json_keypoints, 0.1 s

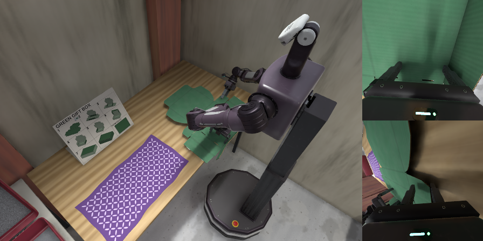R 471 -341 816, 1 70 -72, -1 -72 -70, 40. L 301 -21 800, 14 0 -99, -99 0 -14, 109. Base. Camera -83 854 2073, 40 -50 -77, -77 -64 1
{"right": {"points": [470.1, -424.9, 902.6, 471.2, -319.9, 837.2, 470.6, -362.8, 795.7]}, "left": {"points": [284.8, -21.0, 918.6, 237.6, -21.0, 790.8, 365.3, -20.9, 808.7]}, "base": [0.0, 0.0, 0.000]}

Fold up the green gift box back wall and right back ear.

{"right": {"points": [470.2, -424.9, 902.3, 471.5, -320.0, 837.0, 470.8, -362.7, 795.5]}, "left": {"points": [285.9, -20.2, 910.0, 235.5, -19.5, 783.2, 364.6, -19.5, 798.5]}, "base": [0.1, 0.1, 0.000]}
